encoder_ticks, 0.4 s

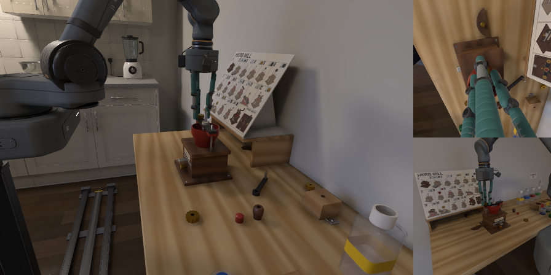R joints 26 -50 23 103 -17 63 -118, 525 76 181, 0 0 -100, 83 56 0, 32. Torso joints 776. Base. Camera 303 -634 381, 31 88 -36, 95 -31 4
2339,1485,2309,3219,1853,2770,710,32,776,0,0,2048

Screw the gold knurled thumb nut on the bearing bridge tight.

2359,1456,2317,3206,1848,2777,241,13,776,0,0,2048
